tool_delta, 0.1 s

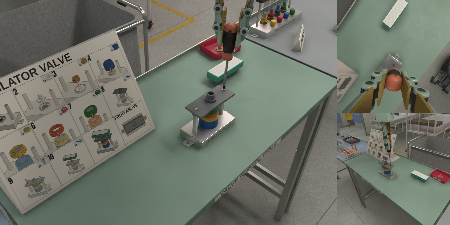R 154 448 813, 0 100 0, 96 0 -29, 31. Camera 736, 0 66 75, 100 0 0

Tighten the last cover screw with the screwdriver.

R501500503500500544469
